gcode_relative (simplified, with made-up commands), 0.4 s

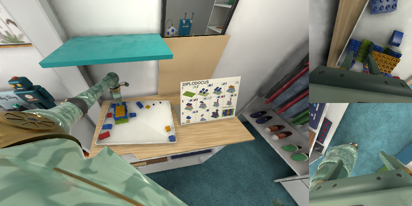R 246 -330 -5, 0 0 -100, 0 -100 0, 110. L 447 550 65, 0 -4 -100, -64 -77 3, 41. Base. Head 31 47. Camera 110 39 646, 59 35 -73, 51 -86 0

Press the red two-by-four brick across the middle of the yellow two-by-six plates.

T2 G91 G1 X0.1 Y-0.5 Z17.3 A0.0 B0.0 C0.0 S40.9
